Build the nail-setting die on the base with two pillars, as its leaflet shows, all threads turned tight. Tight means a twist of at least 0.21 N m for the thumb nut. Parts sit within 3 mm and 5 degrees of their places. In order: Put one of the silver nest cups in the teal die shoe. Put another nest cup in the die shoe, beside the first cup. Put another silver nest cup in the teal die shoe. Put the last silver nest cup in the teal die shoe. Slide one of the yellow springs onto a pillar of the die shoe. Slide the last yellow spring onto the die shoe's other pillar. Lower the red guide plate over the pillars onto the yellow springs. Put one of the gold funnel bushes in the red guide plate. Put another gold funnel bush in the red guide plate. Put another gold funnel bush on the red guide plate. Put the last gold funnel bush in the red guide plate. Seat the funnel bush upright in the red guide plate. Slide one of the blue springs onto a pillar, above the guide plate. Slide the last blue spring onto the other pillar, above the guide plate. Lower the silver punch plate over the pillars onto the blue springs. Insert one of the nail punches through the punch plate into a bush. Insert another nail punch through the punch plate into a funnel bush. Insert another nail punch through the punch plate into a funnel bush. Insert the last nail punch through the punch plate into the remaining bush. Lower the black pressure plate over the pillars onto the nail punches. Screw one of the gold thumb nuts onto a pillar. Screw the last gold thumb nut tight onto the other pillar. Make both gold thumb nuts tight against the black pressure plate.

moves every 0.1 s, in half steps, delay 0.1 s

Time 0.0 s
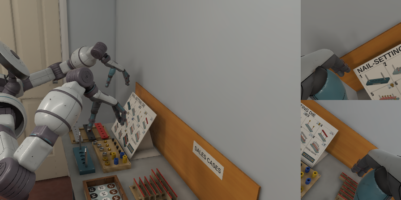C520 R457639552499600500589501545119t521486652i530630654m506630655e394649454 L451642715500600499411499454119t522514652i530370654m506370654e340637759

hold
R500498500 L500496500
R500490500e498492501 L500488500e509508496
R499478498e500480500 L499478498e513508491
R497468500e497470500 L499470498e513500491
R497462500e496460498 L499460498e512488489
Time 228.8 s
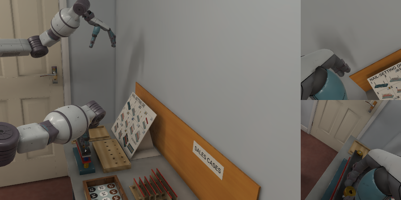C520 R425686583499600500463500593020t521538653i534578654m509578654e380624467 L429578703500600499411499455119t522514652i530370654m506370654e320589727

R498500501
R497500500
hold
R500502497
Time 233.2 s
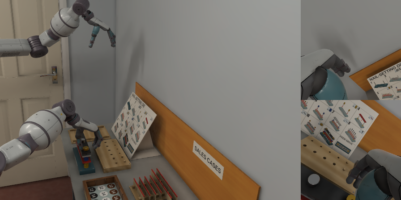C520 R429690588499600499593501537048t522519654i533588654m509588654e364650470 L428577703500600499411500455119t522514652i530370654m506370654e320590727

R540500511t502511499
R541500495t499511499
R532500477t496507499
R518500463t494504499
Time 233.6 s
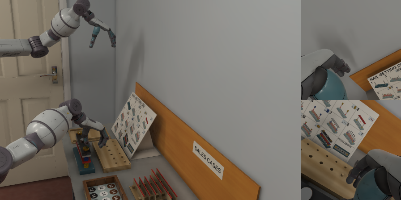C520 R436690590499600499593501537037t528531653i533588654m509589655e367651475 L429578704500600499411499455119t522514652i530370654m506370654e320590727

R498500460t494500500
R480502465t493496501e485474459
R466502477t494492501
R460502489t497488502
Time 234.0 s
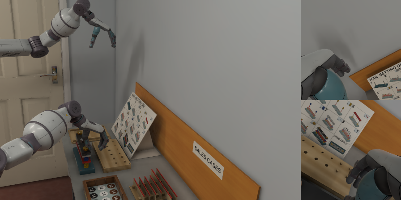C520 R436689583500600500593501536029t521539651i533588654m509589655e365648469 L429578703500600499411499455119t522514652i530370654m506370654e320590727

R460504506t500485502
R466502522t504486502
R480500534t508491502
R496500540t509497501
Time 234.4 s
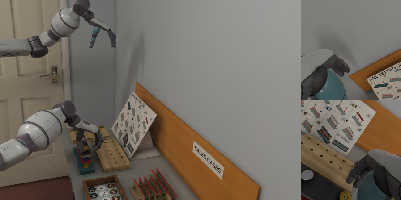C520 R429690584499600499593501537046t515522653i533588654m509589655e363647466 L429577703500600499411499455119t522514652i530370654m506370654e320590727

R511500536t509503501
R526500526t507507500
R537500513t504510499
R540500498t500511499
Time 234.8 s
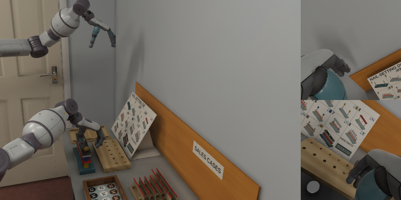C520 R431690590499600499593501537050t527518654i533588654m509589655e366651473 L429578704500600499411499455119t522514652i530370654m506370654e320589727

R535498480t496511499
R522500465t493508499
R501502457t491504499
R484502460t491499500
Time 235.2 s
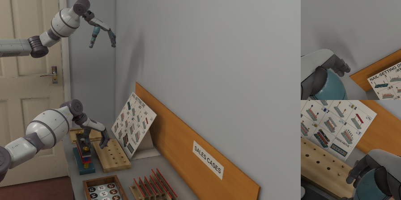C520 R437690587499600500593501536033t528534652i533588654m509589655e367650473 L429578704500600499411499455119t522514652i530370654m506370654e320589727

R469502473t492494501
R462504488t494490502
R462504505t498488502
R465502520t502487502
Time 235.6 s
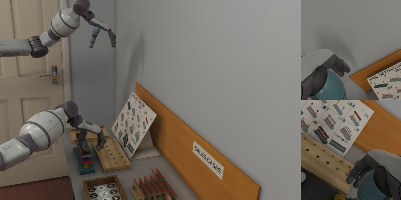C520 R432690582500600500593501537033t514535652i533588654m509589655e364647466 L429578703500600499411499455119t522514652i530370654m506370654e320590727

R479500532t507490502
R494498539t510495501
R511500536t510501500
R523500528t509507500e519508530
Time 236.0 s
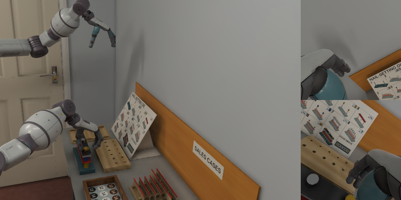C520 R429690587499600499593501537051t518517654i533588654m509589655e364650470 L428577703500600499411500455119t522514652i530370654m506370654e320589727

R535500514t505511499
R540498501t501513499
R536500482t497513499
R525500467t494509499
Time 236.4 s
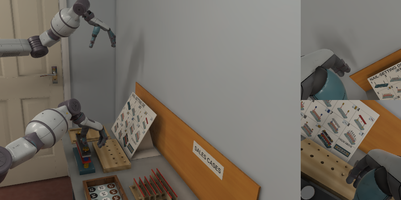C520 R435690590499600499593501537042t530525653i533588654m509589655e367651474 L429578704500600499411499455119t522514652i530370654m506370654e320589727

R507500458t492505499
R486502461t491500500
R470502472t492496501
R462502485t494491501
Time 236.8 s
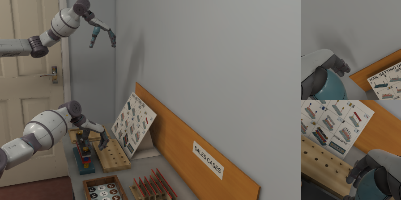C520 R436690583499600500593501536029t522539651i533588654m509589655e366648469 L429578703500600499411499455119t522514652i530370654m506370654e320590727

R462502502t498487502
R466502517t502486502
R475504530t506488502
R489502540t510493502
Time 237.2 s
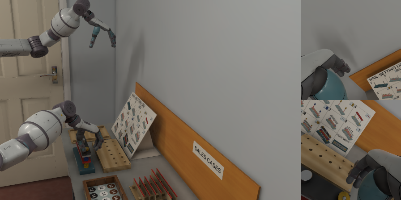C520 R429690583499600499593501537042t512526652i533588654m509589655e363647466 L429578703500600499411499455119t522514652i530370654m506370654e320590727

R507502537t511500501
R524500530t509505501
R534500517t506509500
R538500502t502512499
